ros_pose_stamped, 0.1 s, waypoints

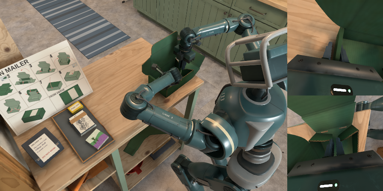R 451 -87 914, 2 1 -100, -100 0 -2, 9. L 481 103 876, 61 3 -79, -1 -100 -4, 20. Base. Camera -89 662 1761, 48 -41 -77, -67 -75 -2
right_pose: {position: {x: 0.4507, y: -0.0871, z: 0.9135}, orientation: {x: -0.709, y: 0.706, z: -0.004, w: 0.008}}
right_gripper: {position: 0.0090}
left_pose: {position: {x: 0.4807, y: 0.1030, z: 0.8760}, orientation: {x: -0.947, y: 0.011, z: -0.322, w: 0.019}}
left_gripper: {position: 0.0203}
base: {forward: 0.0000, left: 0.0000, turn_left: 0.000}

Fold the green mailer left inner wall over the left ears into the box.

right_pose: {position: {x: 0.4509, y: -0.0885, z: 0.9095}, orientation: {x: -0.709, y: 0.706, z: -0.001, w: 0.003}}
right_gripper: {position: 0.0120}
left_pose: {position: {x: 0.4820, y: 0.1057, z: 0.8530}, orientation: {x: -0.947, y: 0.009, z: -0.320, w: 0.021}}
left_gripper: {position: 0.0196}
base: {forward: 0.0002, left: -0.0004, turn_left: 0.000}
